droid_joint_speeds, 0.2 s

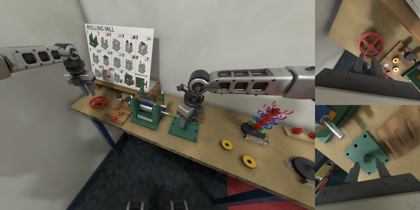R joints 92 39 -104 108 -92 78 31, 413 -136 901, 0 0 -100, 61 -79 0, 46. L joints 100 38 -117 52 -71 79 10, 575 356 941, 0 0 -100, 0 -100 0, 24. Torso joints 414. Base. Camera 122 -1 1291, 72 -1 -70, -1 -100 0

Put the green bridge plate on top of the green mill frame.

[-0.21, -0.05, -0.10, -0.09, -0.21, -0.17, -0.04, 0.58, 0.00, 0.00, 0.00, 0.00, 0.00, 0.00, 0.00, 0.78, 0.000, 0.000, 0.000, 0.00]
